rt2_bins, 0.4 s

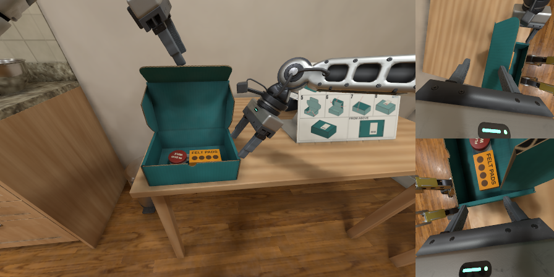R 432 -139 871, 2 49 -87, 100 -4 0, 80. L 527 8 1089, 23 -43 -87, -96 3 -27, 64. Base. Head -7 36. Camera 125 -11 1121, 80 -10 -59, -12 -99 0

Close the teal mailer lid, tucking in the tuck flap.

0 128 128 128 128 128 128 70 104 126 81 132 162 128 139 128 128 128 128 128
